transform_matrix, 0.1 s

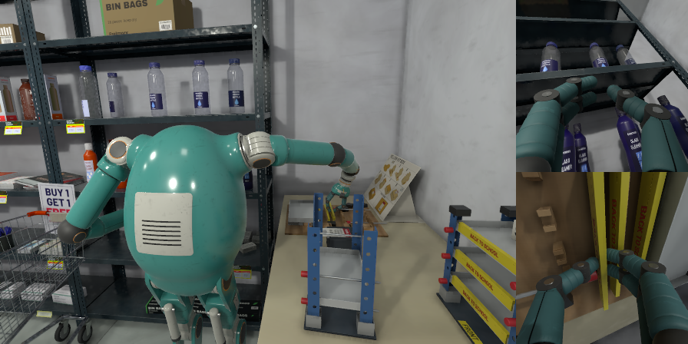R 507 -519 35, 12 35 -93, -5 94 35, 5, tips 0 -12 145, 12 10 146, -12 11 146. L 289 250 320, 50 -26 83, -5 -96 -27, 12, tips 0 15 145, 12 -14 147, -12 -14 146. Base. Camera -917 -416 539, 96 18 -21, 18 -98 -3
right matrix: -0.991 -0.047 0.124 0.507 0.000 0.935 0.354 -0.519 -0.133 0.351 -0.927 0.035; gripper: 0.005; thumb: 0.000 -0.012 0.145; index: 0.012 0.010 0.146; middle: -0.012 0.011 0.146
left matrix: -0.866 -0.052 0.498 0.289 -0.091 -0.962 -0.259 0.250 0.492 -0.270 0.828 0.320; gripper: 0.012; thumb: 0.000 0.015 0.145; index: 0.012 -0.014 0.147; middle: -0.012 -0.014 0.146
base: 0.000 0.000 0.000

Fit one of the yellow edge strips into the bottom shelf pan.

right matrix: -0.991 -0.047 0.124 0.507 -0.007 0.953 0.304 -0.520 -0.133 0.301 -0.944 0.047; gripper: 0.000; thumb: 0.000 0.005 0.137; index: 0.012 -0.004 0.140; middle: -0.012 -0.003 0.140
left matrix: -0.866 -0.052 0.498 0.289 -0.092 -0.961 -0.259 0.250 0.492 -0.270 0.827 0.320; gripper: 0.013
